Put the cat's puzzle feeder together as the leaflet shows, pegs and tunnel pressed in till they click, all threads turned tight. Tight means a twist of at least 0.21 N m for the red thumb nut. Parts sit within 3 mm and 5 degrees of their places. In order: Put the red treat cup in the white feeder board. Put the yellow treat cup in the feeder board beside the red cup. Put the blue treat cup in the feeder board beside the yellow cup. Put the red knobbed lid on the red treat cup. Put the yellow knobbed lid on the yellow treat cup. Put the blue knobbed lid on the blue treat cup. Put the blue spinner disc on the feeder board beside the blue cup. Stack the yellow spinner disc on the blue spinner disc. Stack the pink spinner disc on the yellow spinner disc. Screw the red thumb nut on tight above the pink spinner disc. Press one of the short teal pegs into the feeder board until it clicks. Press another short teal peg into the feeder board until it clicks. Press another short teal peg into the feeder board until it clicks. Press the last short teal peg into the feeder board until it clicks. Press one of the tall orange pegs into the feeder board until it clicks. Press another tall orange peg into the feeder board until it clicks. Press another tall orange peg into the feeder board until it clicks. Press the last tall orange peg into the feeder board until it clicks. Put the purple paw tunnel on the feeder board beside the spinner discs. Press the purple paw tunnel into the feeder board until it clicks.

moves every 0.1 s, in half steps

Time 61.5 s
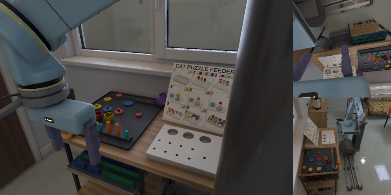C526 R462556316500600501409500542072e535483288

hold
B500502500
B500506500
B500512500
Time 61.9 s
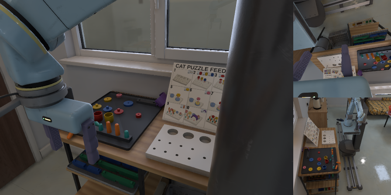C526 R460556317500600501409499542072e534482288

B500519500
B500525500
B500532500
B500537500
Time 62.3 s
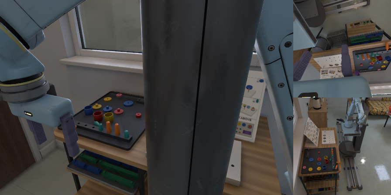C526 R450556322500600501409499542072e525482293

B500542500
B500547500
B500551500
B500555500
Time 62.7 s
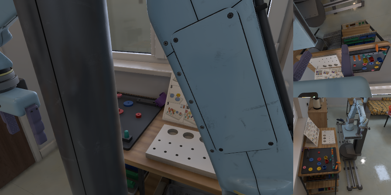C526 R430556330500600501409499542072e506483301

B500559500
B500562500
B500565500
B500566500
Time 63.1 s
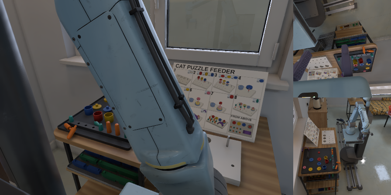C526 R405556342500600501409500542072e481483312

B500568500
B500569500
B500570500
B500570500
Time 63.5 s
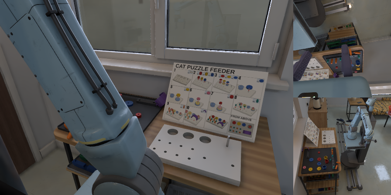C526 R377556355500600501409500542072e453483325

B500570500
B500569500
B500567500
B500563500
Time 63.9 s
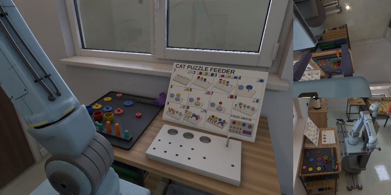C526 R352556366500600501409500542072e426483338

B500561500
B500558500
B500554500
B500548500
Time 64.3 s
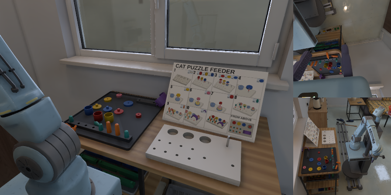C526 R327556377500600501409500542072e402483348

B500544500
B500540500
B500534500
B500528500
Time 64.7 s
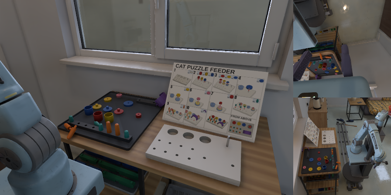C526 R312556384500600501409500542072e386483355

B500522500
B500516500
B500510500
hold
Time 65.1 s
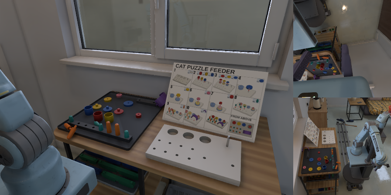C526 R306556387500600501409500542072e379483359

hold
hold
hold
hold
R509498505500500500488
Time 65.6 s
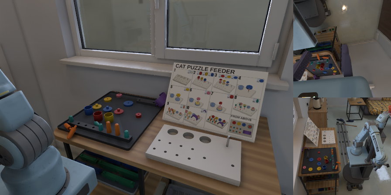C526 R306556387500600501409500542072e379483359

R521500513500502500500
R545510529500506500500
R566522542500508500500
R580528551500510500500
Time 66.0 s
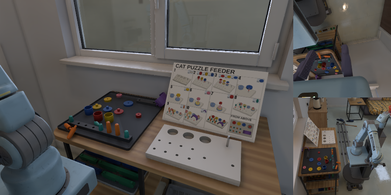C526 R315558392500600501411499545060e385481359

R586530552500510500500
R588530553500510500500
R587532555500510500500
R586532554500510500500
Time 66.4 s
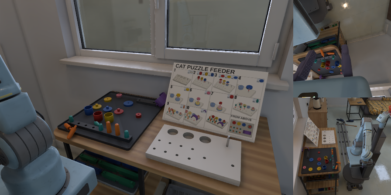C526 R335566404499600501414499552060e393478361

R586534552500510500500
R588534553501510498500
R587534555501512498500
R586536554500510500500
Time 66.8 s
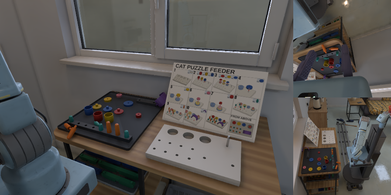C526 R354573416500600501419499558060e398478364

R586536552500510500500
R586536552500510500500
R586536554500510500500
R586538554501510498500
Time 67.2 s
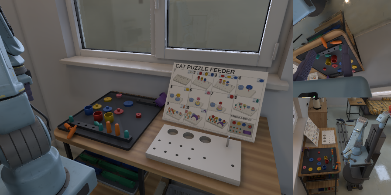C526 R371580427499600500423499563060e399479370

R584536554501510498500e492514544
R586538552500512500500e493516550
R586538552500512500500
R588538553500510500500
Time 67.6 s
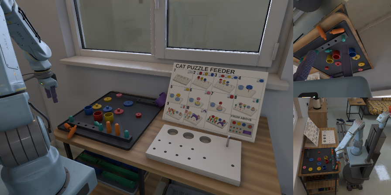C526 R392590440500600500429500570060e398482381

R586538554500510500500
R584540552501510498500
R582540551501510498500
R584542552500510500500
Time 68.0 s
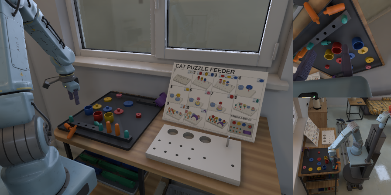C526 R411599452500600500434500575060e401488397

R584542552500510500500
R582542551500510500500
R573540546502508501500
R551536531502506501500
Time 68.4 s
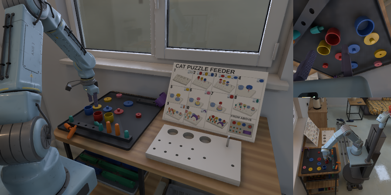C526 R429608463500600500440500580060e409497411

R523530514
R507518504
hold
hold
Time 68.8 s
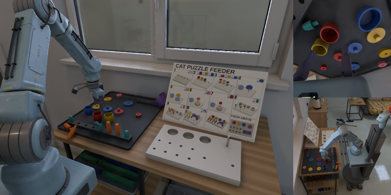C526 R432612465499600500441500580060e411500415

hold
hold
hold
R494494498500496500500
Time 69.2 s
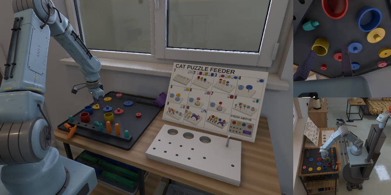C526 R432612464500600500441500580060e411500415

R485488495500490500500
R466488489500476500500
R445492481501460498500
R434502477501452498500
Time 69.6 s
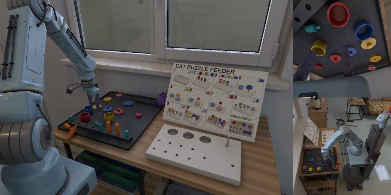C526 R426610463500600500430500572060e409497411

R432508476500450500500
R447516481498460499500
R461518485500470500500
R480520491500484500500
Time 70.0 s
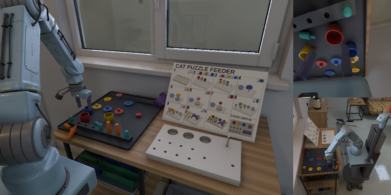C526 R412613458500600500409500542060e405496410

R495520496
R498514499
R500506500
hold
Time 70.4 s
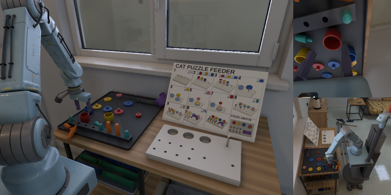C526 R412616457501600500409501541060e405498411

hold
R499516502
R497534503
R497542503
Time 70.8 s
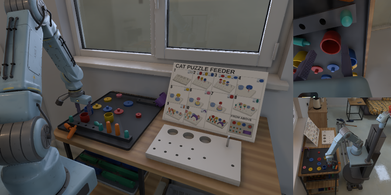C526 R411621458501600500409501541060e405500414

R499536502
R504524499
R507512498
hold
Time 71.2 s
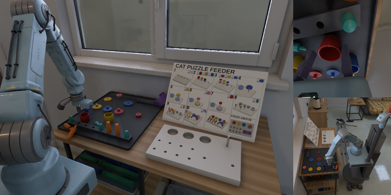C526 R412625458500600500409500541060e406504418

R503500499
R501500498500500500460
R500500500500500500460
R500500500500500500460
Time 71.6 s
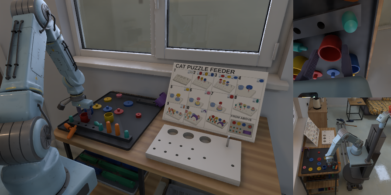C526 R412625458500600500409500541046e406503418

R500500500500500500460
R500500500500500500490
R500500500500500500490
R500500500500500500490
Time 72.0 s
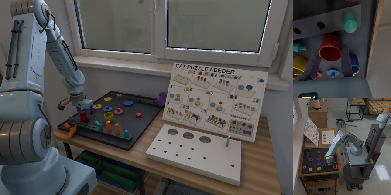C526 R412625458500600500409500541044e406503418

hold
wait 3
R502482501
R507466498
R531456489
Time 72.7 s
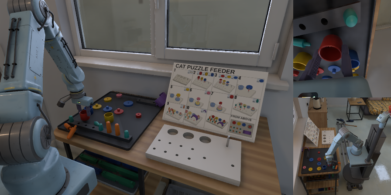C526 R414620457501600500409500541044e406501415

R559456481
R581460475
R595466471
R602472469
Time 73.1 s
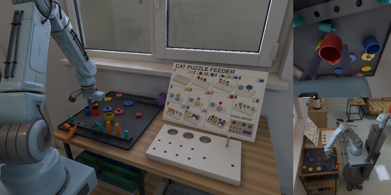C526 R432612451500600500409500541044e417494408

R600478469
R603480467
R605486468
R607490467500500500500
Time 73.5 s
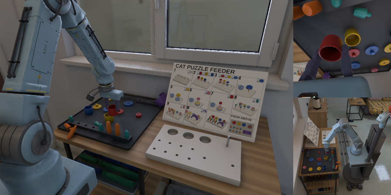C526 R455608444500600500409500541044e430492403

R605494468e553502485
R605496468e552506489
R605500468500500500500e556508490
R607500467
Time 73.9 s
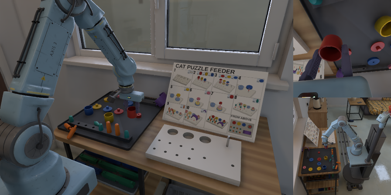C526 R476608438500600500409500540044e442493400

R605502468
R605502466
R603502467
R603504467
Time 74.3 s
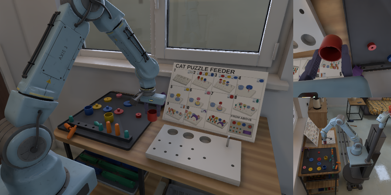C526 R499608430500600500409500540044e456496397

R603506467
R593510473
R574516477
R544526487
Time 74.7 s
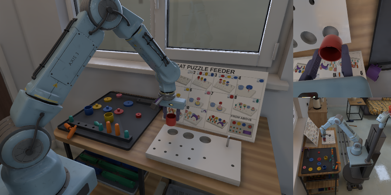C526 R521611424500600499409500541044e469503395

R519530493
R504520499
R500506500
hold
hold
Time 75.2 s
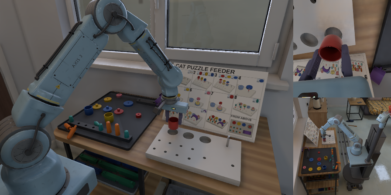C526 R522614423500600500409500541044e472505396

hold
R499504497
R497508495
R495510494
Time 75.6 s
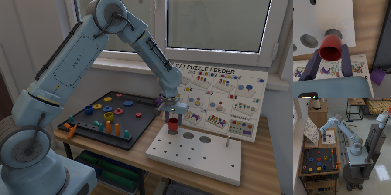C526 R521616423500600500409500541044e472506396

R495510494
R499510497
R500510500
R500512500
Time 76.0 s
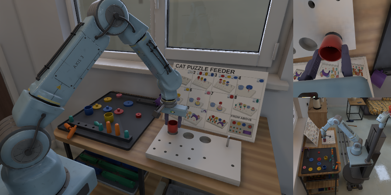C526 R521618422500600500409500541044e473506396

R500512500501500498500
R500510500
R500510500
R500510500
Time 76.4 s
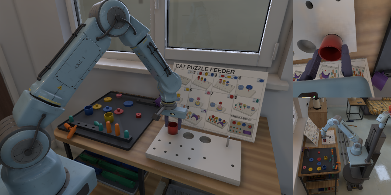C526 R521620422501600500409501540044e474508397

R500508500
R500506500
R500506500
R500508500
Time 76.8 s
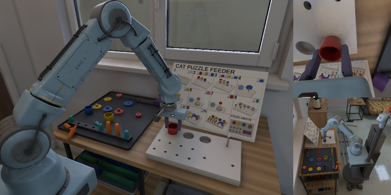C526 R521622422501600500409501541044e474509397

R500510500
R500512500
R500512500
R500508500
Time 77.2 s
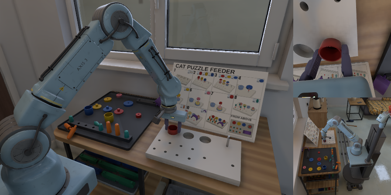C526 R521624422501600500409501541044e475510398

R500504500
hold
hold
R500502500500500500510
hold
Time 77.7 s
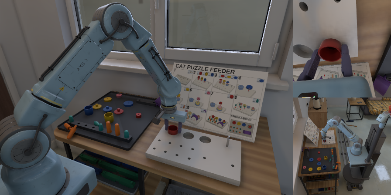C526 R521625422501600500409501541047e475510398

hold
hold
R497498501
R495496503
R495486503
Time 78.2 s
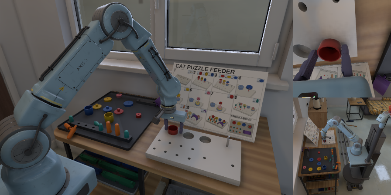C526 R520624422501600500409501541055e475510398

R497474501
R488466505
R470466514
R446472525
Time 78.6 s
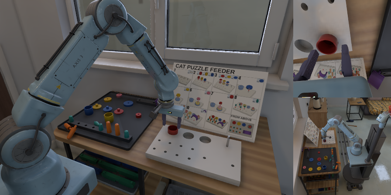C526 R517618424501600500409501541055e470505397

R422480534
R410486539500500500505
R407488542
R405490541
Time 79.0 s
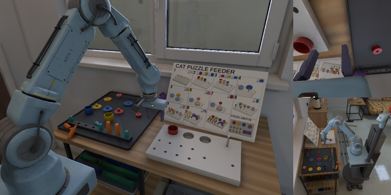C526 R498614432501600500409501541055e458500401

R405492541
R405492541
R405494541
R403496543e435494521
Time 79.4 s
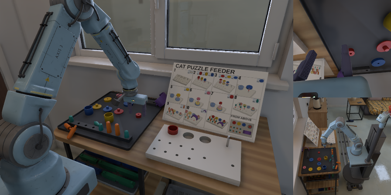C526 R477612441501600500409501541060e444496404

R403498543499502502500
R404500543
R405502541500500500500
R410502539
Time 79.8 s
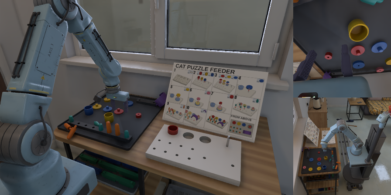C526 R456612451501600500409501541060e430496409

R420502535
R444510524
R470520514
R490520505
